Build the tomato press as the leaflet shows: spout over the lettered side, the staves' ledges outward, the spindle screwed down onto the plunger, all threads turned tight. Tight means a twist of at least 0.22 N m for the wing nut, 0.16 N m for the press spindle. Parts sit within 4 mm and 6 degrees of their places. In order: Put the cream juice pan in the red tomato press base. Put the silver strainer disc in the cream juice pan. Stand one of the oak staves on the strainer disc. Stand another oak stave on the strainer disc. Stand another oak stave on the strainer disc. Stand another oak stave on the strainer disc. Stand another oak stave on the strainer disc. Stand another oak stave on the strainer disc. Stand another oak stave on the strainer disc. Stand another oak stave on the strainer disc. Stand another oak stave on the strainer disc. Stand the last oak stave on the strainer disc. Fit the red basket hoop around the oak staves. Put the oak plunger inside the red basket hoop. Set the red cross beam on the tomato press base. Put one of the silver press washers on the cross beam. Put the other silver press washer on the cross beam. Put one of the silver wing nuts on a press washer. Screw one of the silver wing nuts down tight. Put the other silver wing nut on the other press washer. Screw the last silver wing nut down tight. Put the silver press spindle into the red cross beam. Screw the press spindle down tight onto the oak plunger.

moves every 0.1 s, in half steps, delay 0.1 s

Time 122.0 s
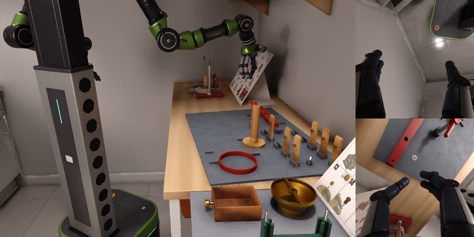C521 R583566567492595471429474434021t500480645i512519647m488519647e490521562 L368587638515595526451530418126t500575645i512426647m488426647e324512565

hold
B494497500
B483490500
B469482500
L497496488 B458476500
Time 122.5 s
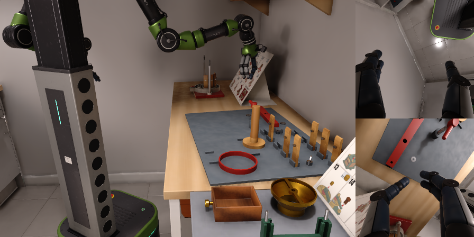C521 R583566561492595471429474435021t500480645i512519647m488519647e490522555 L368587632515596525451529418126t500575645i512426647m488426647e324512558

B452472499
B451472499
B457475499
B467481500
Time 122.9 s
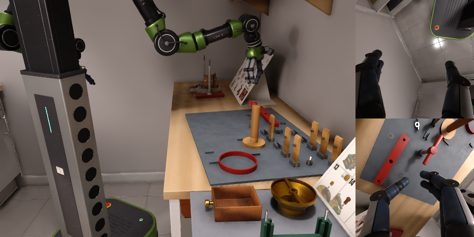C521 R583566534491596472429475434021t500480645i512519647m488519647e490522532 L368586606515595526451530418126t500575645i512426647m488426647e324512535

B481489500
hold
hold
hold
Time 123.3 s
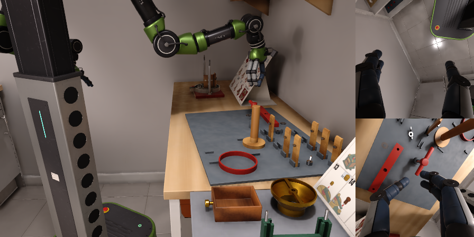C521 R583566530492595471429474434021t500480645i512519647m488519647e490522527 L368587602515595526451530418126t500575645i512426647m488426647e325513529

hold
hold
hold
hold
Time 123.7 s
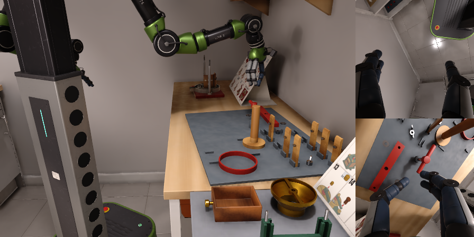C521 R583566531492595471429474435021t500480645i512519647m488519647e490522527 L368586602515595526451530418126t500575645i512426647m488426647e324512530

hold
hold
hold
hold
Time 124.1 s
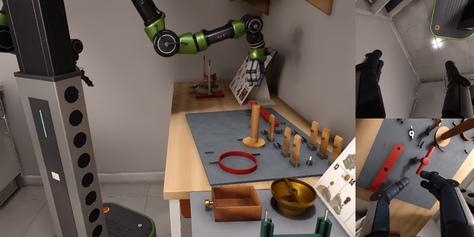C521 R583566530492595471429474435021t500480645i512519647m488519647e490522526 L368586602515595526451530418126t500575645i512426647m488426647e324512530

hold
R500500478502504499500
R502504454502510499500
R506510415504522500500
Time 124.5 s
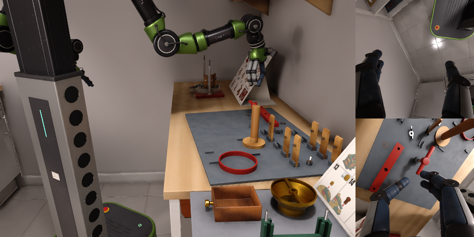C521 R583566529491596472428474435021t500480645i512519647m488519647e490522526 L368586602515595526451530418126t500575645i512426647m488426647e324512530

R509514381507530501500
R511518355509536501500
R511520339509540501500
R510522333509542501500
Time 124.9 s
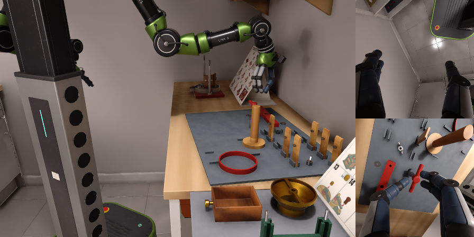C521 R585570505485597479416477450021t500480645i512519647m488519647e493520517 L368586602515595526451530418126t500575645i512426647m488426647e324512530

R511520330509542501500
R510520333509542501500
R510520333508540499500
R509520340508540499500
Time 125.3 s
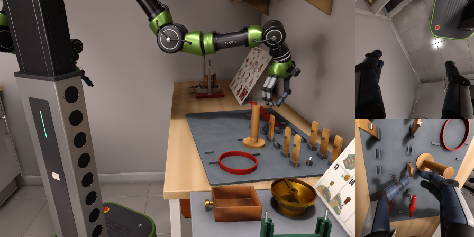C521 R587573480481597488408478469021t500480645i512519647m488519647e498516508 L368586602515595526451530418126t500575645i512426647m488426647e324512530

R508516354508536499500
R503512384506528500500
R501506419504520498500
R499502457
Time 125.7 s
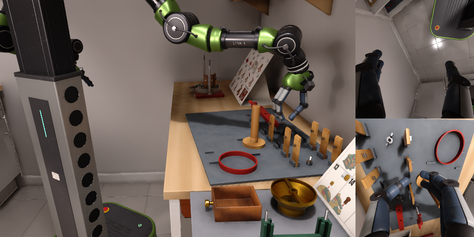C521 R589577455479598498403479488021t500480645i512519647m488519647e507505493 L368586602515595526451530418126t500575645i512426647m488426647e325512530

hold
hold
hold
hold
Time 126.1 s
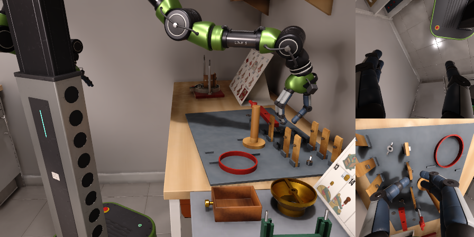C521 R589576452480598498403480490021t500480645i512519647m488519647e507504491 L368586602515595526451530418126t500575645i512426647m488426647e325512529

hold
hold
hold
R499508503
R499518503
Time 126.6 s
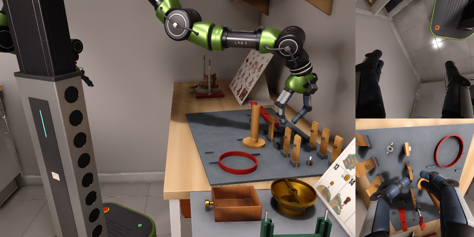C521 R589577452480598498403480490021t500480645i512519647m488519647e507504491 L368586602515595526451530418126t500575645i512426647m488426647e324512530

R502532504
R503538503
R502542504
R501538502500500500500
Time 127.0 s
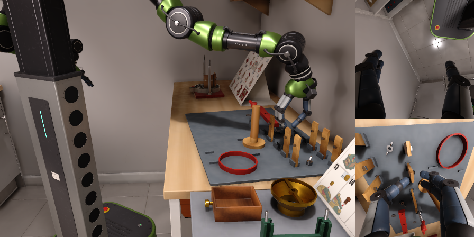C521 R589582453479598498403479490021t500480645i512519647m488519647e510501490 L368586602515595526451530418126t500575645i512426647m488426647e324512530

R499528503
R499518503
hold
hold
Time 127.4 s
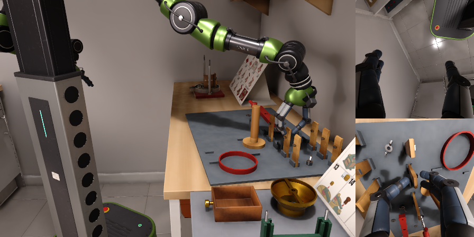C521 R590587453479598498403479490021t500480645i512519647m488519647e512499489 L368586602515595526451530418126t500575645i512426647m488426647e324512530

hold
hold
Rt500504500i500494499m500494499
hold
Rt500504500i500494499m500494499
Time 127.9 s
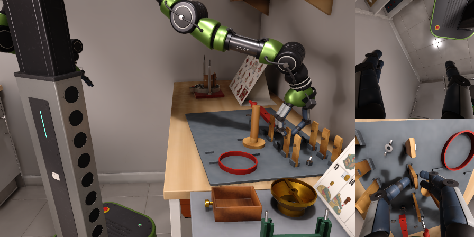C521 R590588453479598498403479490015t500483645i512515647m488515647e512498489 L368586602515595526451530418126t500575645i512426647m488426647e324512530

Rt500504500i500495500m500495500
R496498502t500504500i500496500m500496500
Rt500504500i500496500m500496500
Rt500504500i500495500m500495500
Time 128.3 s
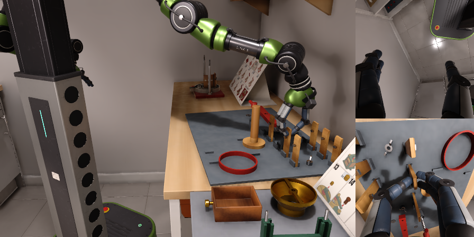C521 R590588453479598498403479490006t500487645i512510647m488510647e512499489 L368586602515595526451530418126t500575645i512426647m488426647e324512530

Rt500499500i500498500m500498500
Rt500504499i500498499m500498499
Rt500508496i500495497m500495497
Rt500512495i500493497m500493497
R498498501i500493497m500493497
